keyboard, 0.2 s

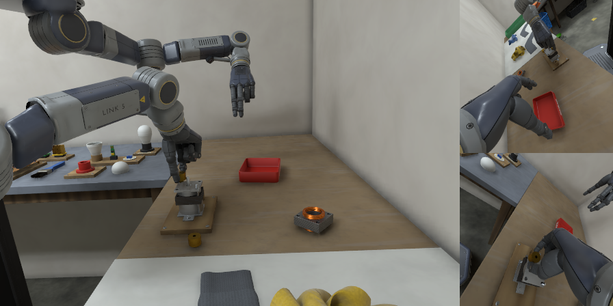R -134 227 673, 0 100 -1, 18 1 98, 13, tips 17 27 124, 15 67 125, 7 44 64, -10 41 57, -22 41 52. L 19 119 954, 0 100 0, 3 0 100, 96, tips 15 12 123, 24 -105 124, 6 -106 125, -10 -40 66, -21 -39 60. Base. Camera 326, -2 26 97, 100 6 0

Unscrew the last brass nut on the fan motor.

R> a1 w1 e21 x1 index 0 -1 0
